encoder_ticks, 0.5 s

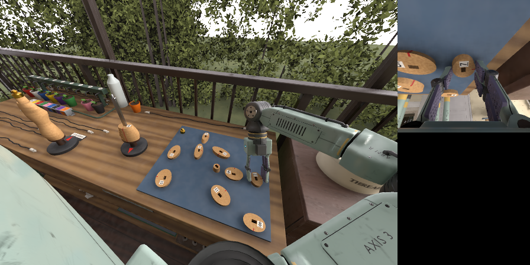R joints 44 108 -94 109 119 -108 -146, 592 8 34, -39 -32 -86, 51 -86 9, 44. Torso joints 568. Base. Camera 228 44 506, 64 40 -66, 53 -85 0
2553,3282,975,3292,3397,819,392,44,568,0,0,2048

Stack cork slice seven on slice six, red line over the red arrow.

2554,3311,1019,3293,3447,792,413,37,569,0,0,2048
